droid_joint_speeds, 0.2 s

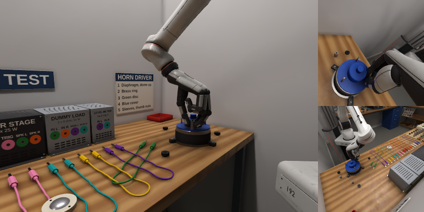R joints 44 27 98 -53 107 120, 324 -378 890, -1 0 -100, -98 20 1, 8, tips 22 51 177, 34 80 178, 9 80 178, -14 57 94, -31 56 85. Torso joints 465. Base. Camera 422 260 1038, 4 -99 -14, -100 -4 0

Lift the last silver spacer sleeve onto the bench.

[0.00, 0.00, 0.00, 0.00, 0.00, 0.00, 0.95, -0.002, -0.011, 0.001, 0.001, -0.018, 0.001, 0.000, 0.008, 0.001, 0.000, 0.000, 0.000, 0.000, 0.000, 0.000, 0.000, 0.000, 0.000, 0.00]
